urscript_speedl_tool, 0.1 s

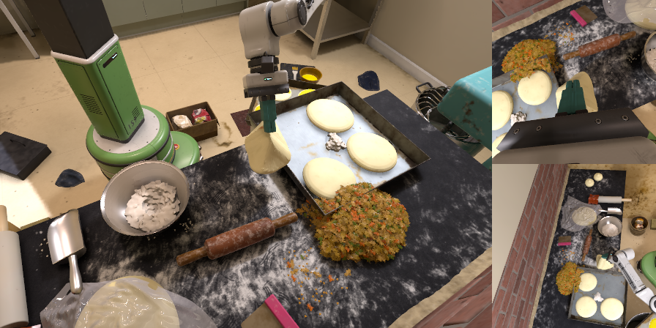R 76 468 455, 15 75 -64, -97 0 -23, 0. Camera 653, 3 80 59, 100 -4 0

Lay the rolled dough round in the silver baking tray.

speedl(in_tool([-0.125, -0.235, -0.113, 0.20, 0.01, -0.22]), a=5)
rq_move(255)
